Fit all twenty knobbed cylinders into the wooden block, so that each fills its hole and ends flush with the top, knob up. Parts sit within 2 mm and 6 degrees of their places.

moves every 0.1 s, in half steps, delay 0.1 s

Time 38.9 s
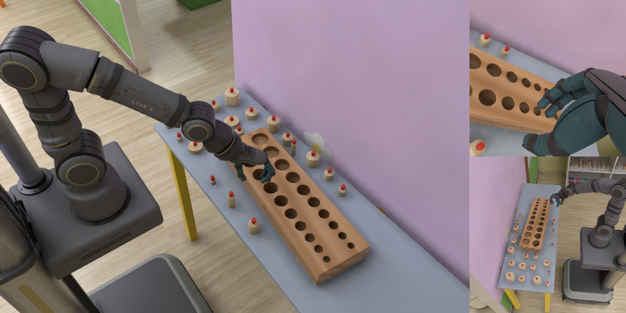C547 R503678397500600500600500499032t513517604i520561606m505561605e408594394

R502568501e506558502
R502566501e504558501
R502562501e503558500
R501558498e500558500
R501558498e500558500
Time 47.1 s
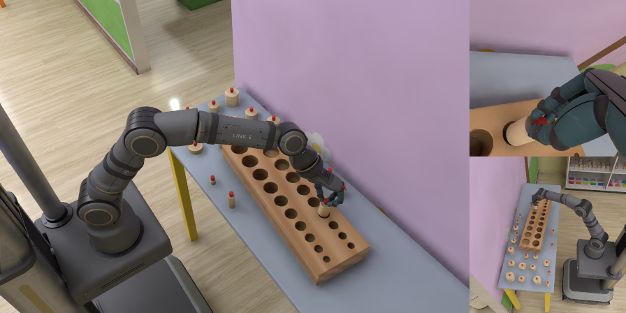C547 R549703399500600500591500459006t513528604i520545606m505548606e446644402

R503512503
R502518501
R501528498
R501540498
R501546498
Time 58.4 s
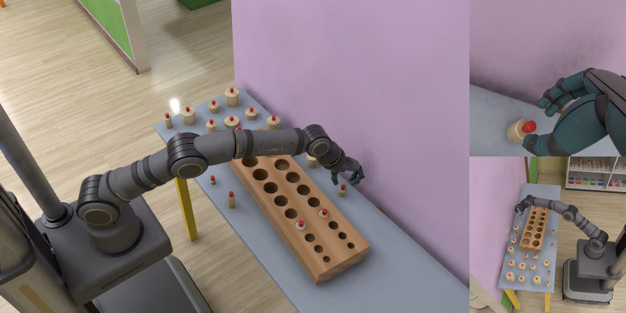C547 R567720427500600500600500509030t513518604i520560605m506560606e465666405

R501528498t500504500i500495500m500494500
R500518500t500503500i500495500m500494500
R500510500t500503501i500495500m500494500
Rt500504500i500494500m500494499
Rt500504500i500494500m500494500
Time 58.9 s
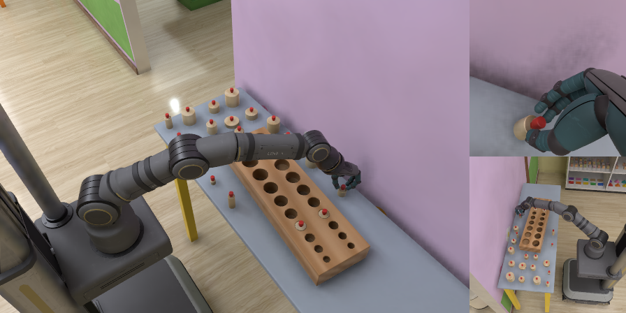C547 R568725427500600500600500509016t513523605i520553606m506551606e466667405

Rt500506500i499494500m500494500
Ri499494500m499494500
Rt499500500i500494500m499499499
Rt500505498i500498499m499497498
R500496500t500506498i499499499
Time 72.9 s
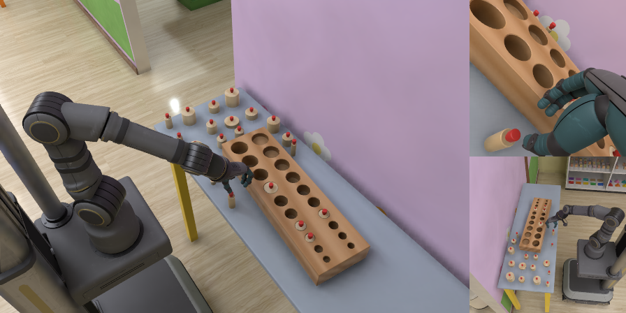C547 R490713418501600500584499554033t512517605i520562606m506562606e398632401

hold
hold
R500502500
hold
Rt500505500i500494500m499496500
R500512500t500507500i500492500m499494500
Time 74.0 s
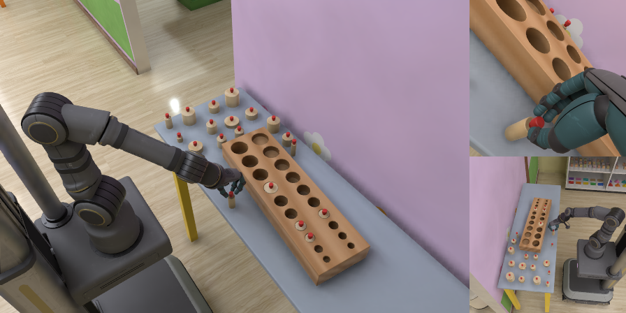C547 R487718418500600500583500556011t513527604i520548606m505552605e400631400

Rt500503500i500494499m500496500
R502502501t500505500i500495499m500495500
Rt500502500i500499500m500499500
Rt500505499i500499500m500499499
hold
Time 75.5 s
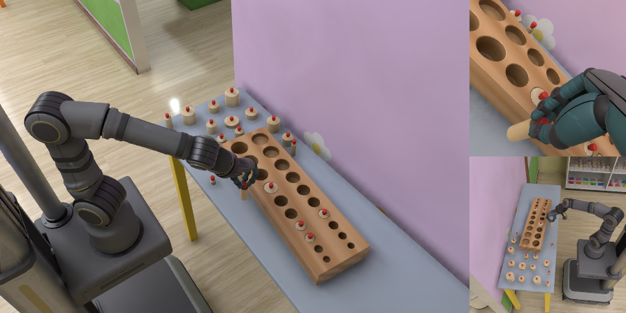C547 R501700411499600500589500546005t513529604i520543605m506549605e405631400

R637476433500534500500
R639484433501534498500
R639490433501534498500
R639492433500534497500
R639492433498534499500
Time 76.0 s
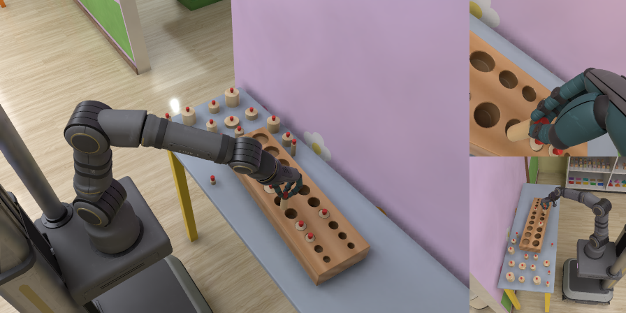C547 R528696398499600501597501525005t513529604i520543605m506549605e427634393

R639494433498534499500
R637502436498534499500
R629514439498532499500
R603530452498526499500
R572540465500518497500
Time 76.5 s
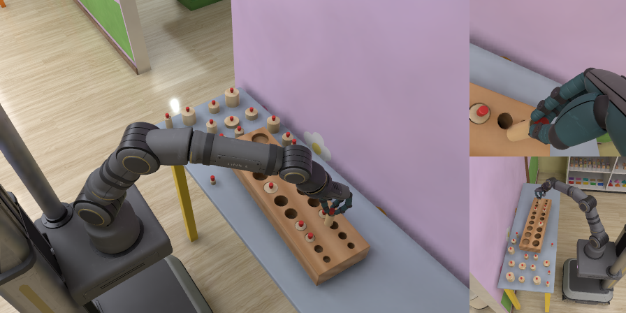C547 R553697385499600501600501503005t513529604i520543605m506549605e450647390

R539534483
hold
R507508498498502499500
hold
hold
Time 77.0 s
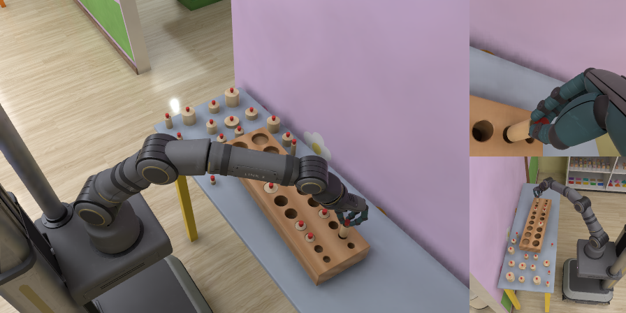C547 R558702382500600500600500499005t513529604i520543605m506549605e455651390

hold
R501502506496500499500
R501504508493500499500
R501510508493500499500
R501516506t501505499i500499500
R500526500
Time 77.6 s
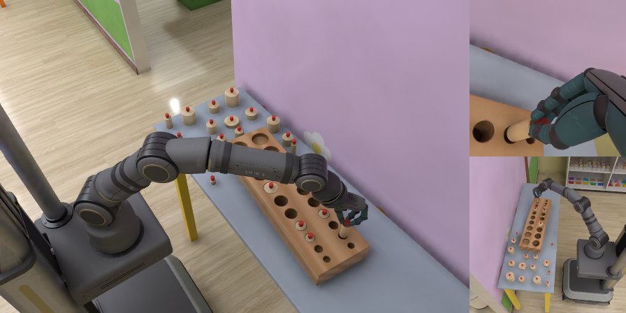C547 R558703383500600497600500498005t513529604i520543605m506549605e454651391

R500534500
R500540500
R500542500
R500542500
R500542500
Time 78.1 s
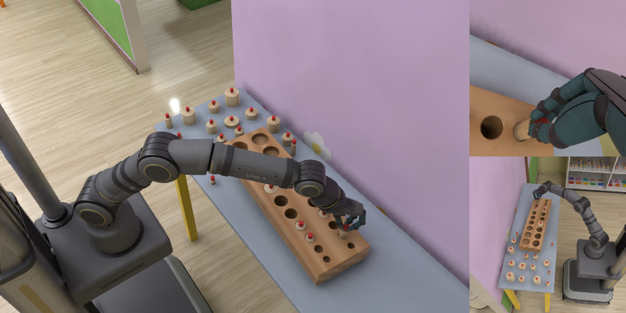C547 R558710383500600497600500498005t513529605i520544606m506549605e455652391

R500534500
R500524500
hold
R500506500
hold
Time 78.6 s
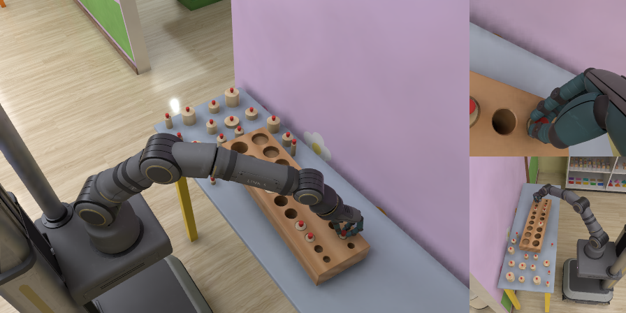C547 R558715383500600497600500498005t513529605i520544606m506549605e456653391

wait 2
R502502501t500503499m500498499
Rt500499500i500499500m500499500
Ri500501500m500501500
R500502500t500499500i500503500m500502500
Rt500498500i500504500m500503500
R500498500t500497500i500504500m500503500
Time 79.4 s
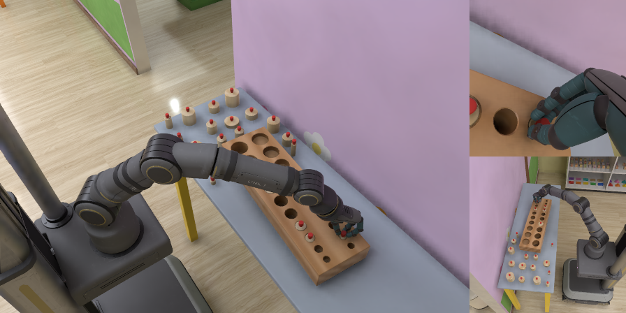C547 R558716383500600497600500498008t513527605i520545606m506551605e456653391

R500486500t500491500i500512500m500508500
R499474504t500486499i500512500m500511500
R494468521500496500500t500491500i500513500m500508500
R488472544502492501500t499497500i500507500
R480480576503488500500
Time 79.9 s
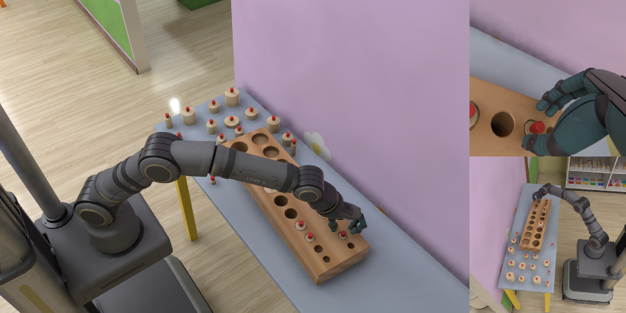C547 R558712385500600497600500500033t513516605i520561606m506562605e455651392

R471486603503486500500
R466492622503482500500
R463496632504482501500
R463498635504480501500
R462500636504480501500
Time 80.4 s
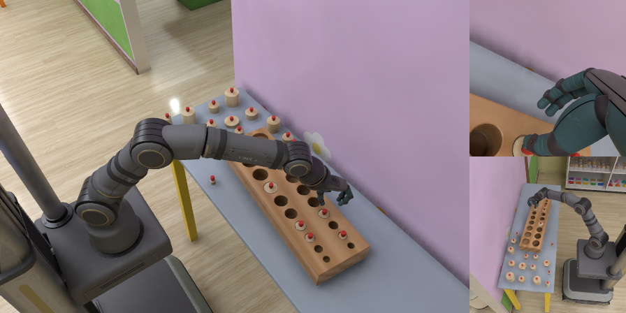C547 R552710408500600499599500511032t512517605i520561606m506562605e450646398

R462500636502480501500
R460500635502480501500
R462500636500480500500e489496532
R460500635500480500500
R462500636500480500500
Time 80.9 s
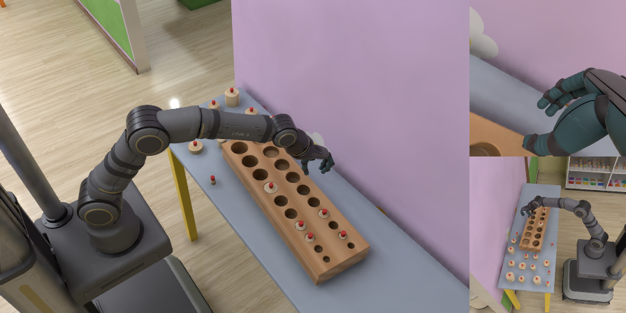C547 R545710435500600500597500524032t512517605i520561606m506562605e447644405

R463500635500480500500
R463504632502480501500
R465506626502482501500
R470512607500484500500
R477516582500488500500
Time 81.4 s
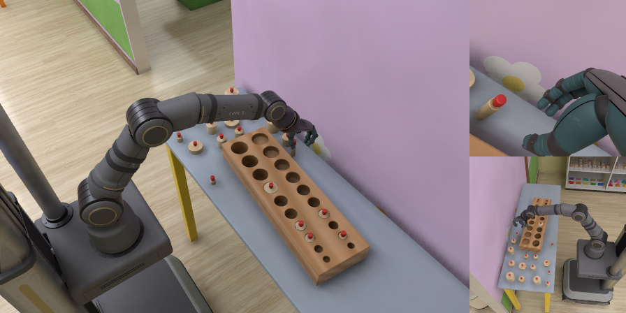C547 R538711460500600500593500537032t512517605i520561606m506562605e446646413

R485514550
hold
hold
hold
hold
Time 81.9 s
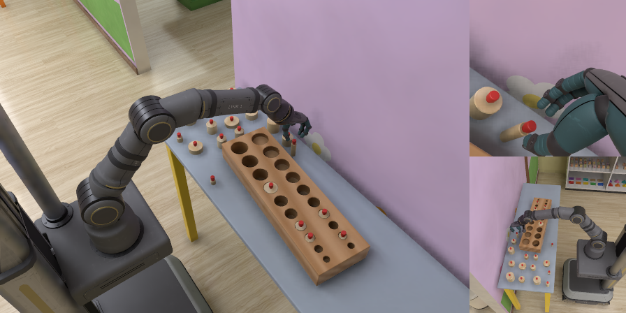C547 R536713467500600500592500540032t512517605i520561606m506562605e447647416

R501510498t500504500i500496500m500497500
R501520498t500506500i500494500m500495500
R503528497t500506500i500494500m500495500
R501528498t500505500i500493500m500495500
R501520498t500505500i500494500m500495500
Rt500505500i500493500m500495500
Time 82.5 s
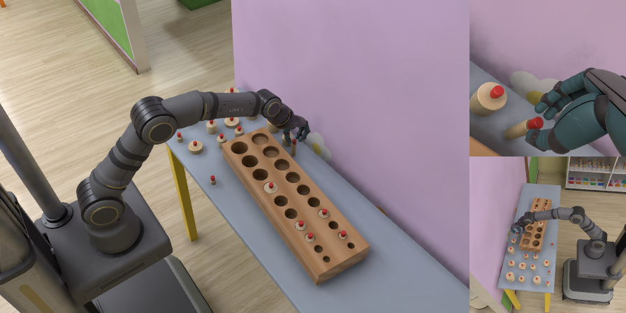C547 R536717466500600500592500540017t513524605i520552606m506555605e448648416

Rt500505500i500493500m500495500
Rt500505500i500493500m500495500
Rt500505500i500493499m500495500
Rt500502499i499496499m500499499
Rt500505498m499498499
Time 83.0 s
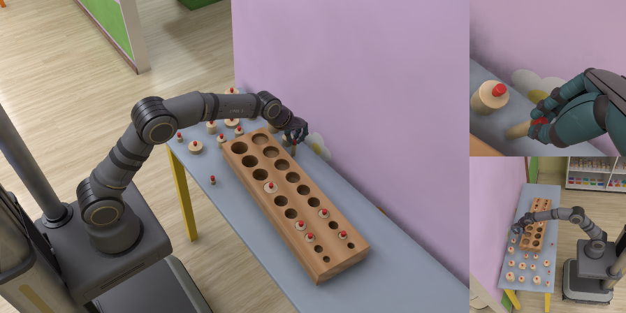C547 R536718466500600500592500540006t513528605i521544606m506550606e448648416

Rt501506498
R500496500t501507498i500497499m500497499
R500482497t501506499m500496499
R502462491500502500500
R510440469500506500500
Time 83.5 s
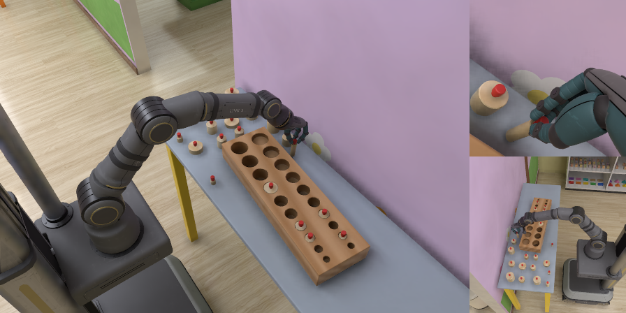C547 R536716466500600500592500539004t513530605i521543606m505550606e447648416

R517424444500512500500
R526424413500516500500
R531434391500522500500
R537448375500524500500
R540458368500526500500
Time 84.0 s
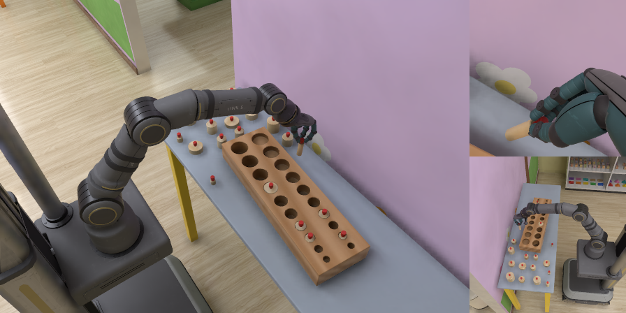C547 R541703450500600500596500529004t513530605i521543606m505550606e445644410

R541468363500528500500
R541472363500528500500
R541474363500528500500
R541476363500528500500
R541478363500528500500
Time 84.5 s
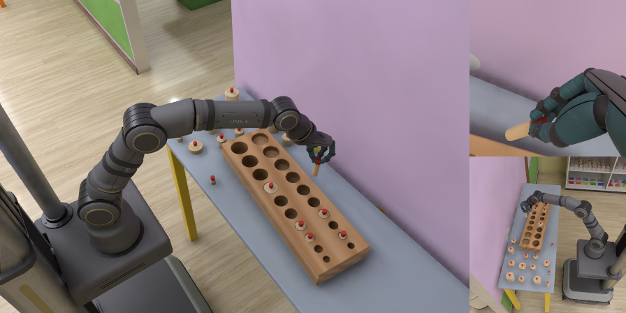C547 R548697424500600500599500511004t513530605i521543606m505550606e446644404

R539478362500528500500
R539478362500528500500
R539476362500528500500
R541480363498528499500
R541488363498526499500
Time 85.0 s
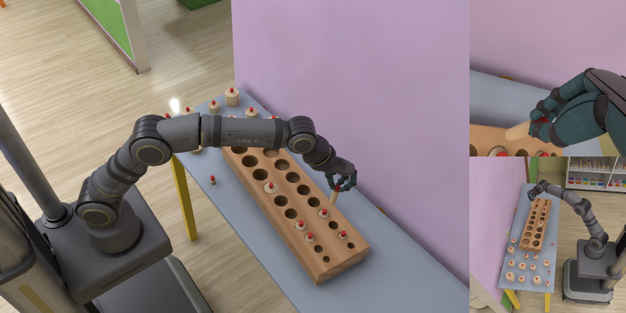C547 R556693397500600501600500492004t513530605i521543606m505550606e451648397

R538506374498524499500
R534526388500522500500t499505498m500496498
R524544419500516500500
R515552450500512500500
R506540477
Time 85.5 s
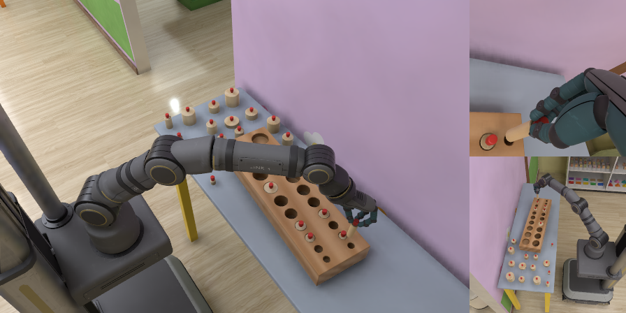C547 R562697376500600501598500478004t512530604i521543605m505550606e458656391

R503524490
hold
hold
hold
hold
R499502504494500495500
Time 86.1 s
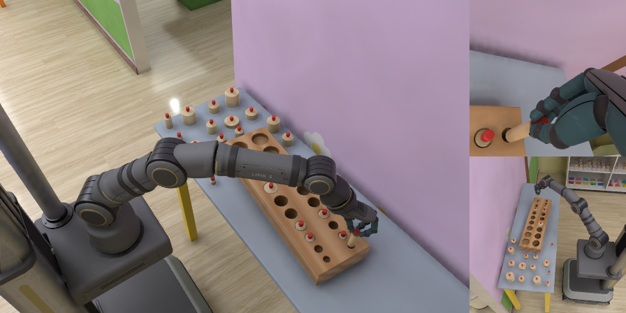C547 R562701375500600500597500477004t512530604i521543605m505550606e459656391

R498506509492500491500
R498510509492500491500
R498516506
R499526502
R499536502
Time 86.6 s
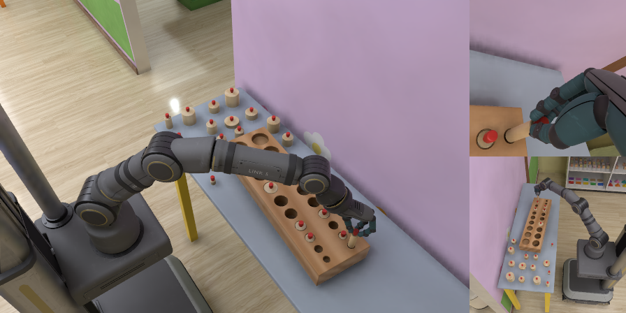C547 R562703376504600496597495477004t512530604i521543605m505550606e456653393

R499544502
R502546501
R502548501
R500546500
R500536500
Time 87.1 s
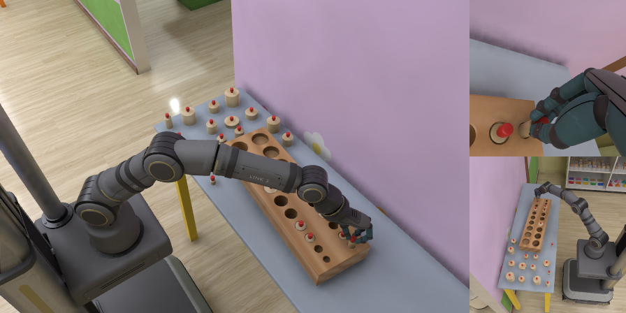C547 R562712376504600496597495477004t512530604i521543605m505550606e457654393

R500526500t501505499
hold
hold
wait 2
R500500500t500502499i499499500m500498499
R500502500t500499500i500499500m500499500
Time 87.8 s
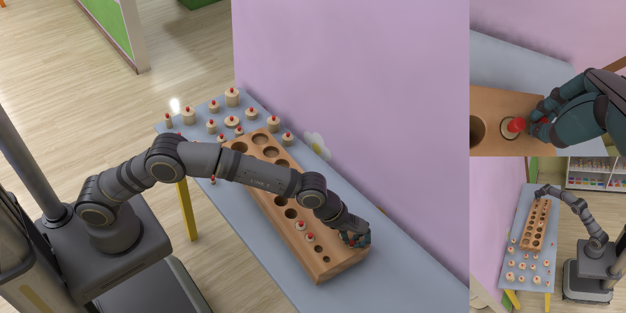C547 R562715376504600496597495477004t513530605i521543605m505550606e458655393

Ri500501500m500501500
Rt500499500i501504501m500502500
Rt500498500i500504500m500503500
R500498500t500497500i500504500m500503500
R499484502t500491500i500511500m500508500
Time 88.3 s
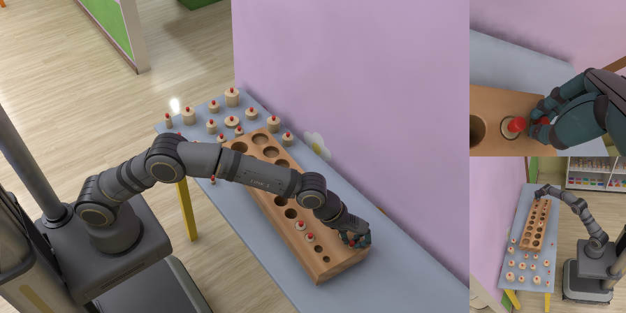C547 R562715376504600496597495477009t513528605i521546606m506553606e458655393

R498470506500498500500t500485499i500515499m500511499
R491462527500494500500t500489499m500507499
R484466554500488503500t500496500
R474476590502482504500i499503500
R465488616503476505500
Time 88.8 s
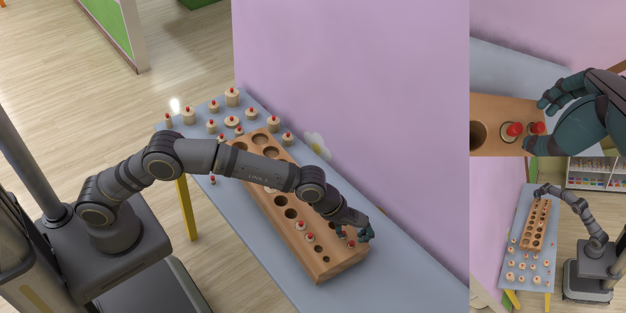C547 R561710381504600496598495480033t513515604i521561605m506562605e455652395

R460496635503472505500t500501500
R458502644503470505500
R457506645503470505500
R456510647503470505500
R456510647502470504500
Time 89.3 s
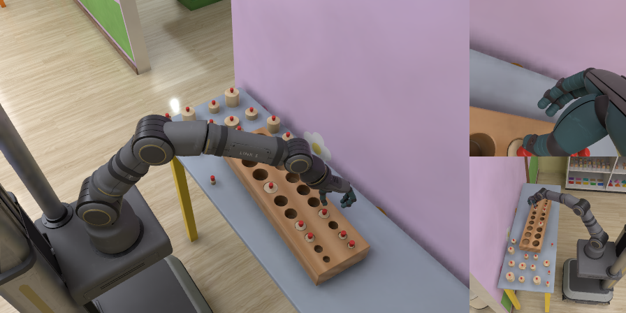C547 R553710407501600499600499499033t513516604i520561605m506562605e449646402

R456512647500470503500
R456510647502470501500
R457510645502472501500
R457510645502472501500
R456510647500470500500
